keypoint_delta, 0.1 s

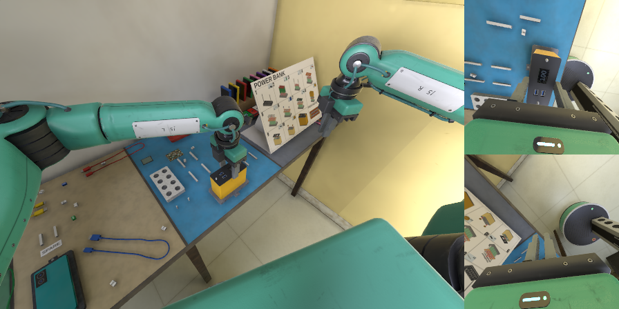R 283 346 425, 0 100 0, 20 0 -98, 11. L -12 454 361, 1 100 0, 65 0 -76, 53. Base. Camera 559, 0 73 68, 100 0 0

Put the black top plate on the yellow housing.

R500500500500500500500500500 L500501499508500493495500508 B500500500
